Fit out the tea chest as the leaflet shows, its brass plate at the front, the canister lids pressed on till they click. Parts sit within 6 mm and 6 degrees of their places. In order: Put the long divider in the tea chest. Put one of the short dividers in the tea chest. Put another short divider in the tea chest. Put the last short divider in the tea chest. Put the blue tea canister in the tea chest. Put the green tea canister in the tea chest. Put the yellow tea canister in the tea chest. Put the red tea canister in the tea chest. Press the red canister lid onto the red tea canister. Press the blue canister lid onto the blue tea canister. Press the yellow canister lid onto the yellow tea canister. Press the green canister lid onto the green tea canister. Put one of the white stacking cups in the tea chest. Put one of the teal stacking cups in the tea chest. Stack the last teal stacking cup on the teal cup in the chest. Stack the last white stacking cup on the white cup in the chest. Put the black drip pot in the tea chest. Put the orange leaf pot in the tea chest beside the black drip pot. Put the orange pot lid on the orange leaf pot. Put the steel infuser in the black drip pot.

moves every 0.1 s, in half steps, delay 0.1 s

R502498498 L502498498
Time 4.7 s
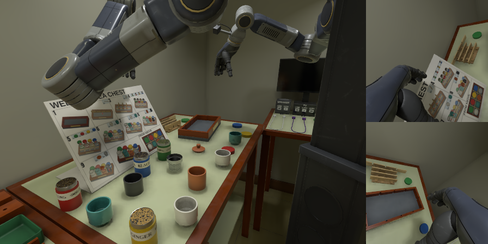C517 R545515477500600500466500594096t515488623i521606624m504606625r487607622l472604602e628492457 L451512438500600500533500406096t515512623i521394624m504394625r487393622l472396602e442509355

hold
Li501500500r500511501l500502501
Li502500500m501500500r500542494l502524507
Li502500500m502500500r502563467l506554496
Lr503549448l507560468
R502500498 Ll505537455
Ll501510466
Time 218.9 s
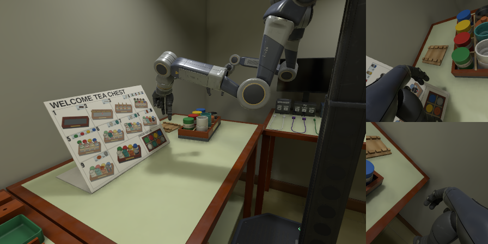C517 R553553569500600500405500532065t515507624i524586625m506587625r490540566l479539560e648518532 L482554451500600500526500404080t515501625i524406626m506406625r490460566l479461559e552526395

hold
hold
hold
hold
hold
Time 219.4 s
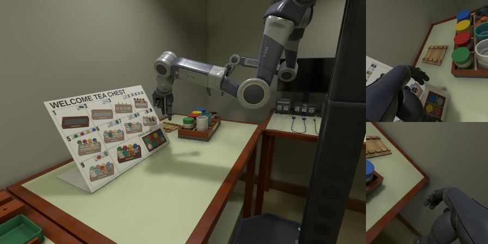C517 R553553569500600500405500532065t515507624i524586625m506587625r490540566l479539560e648518532 L482554451500600500526500404080t515501625i524406626m506406625r490460566l479461559e552526395

hold
hold
hold
hold
hold
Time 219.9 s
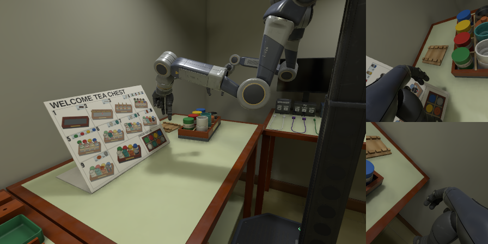C517 R553553569500600500405500532065t515507624i524586625m506587625r490540566l479539560e648518532 L482554451500600500526500404080t515501625i524406626m506406625r490460566l479461559e552526395

done
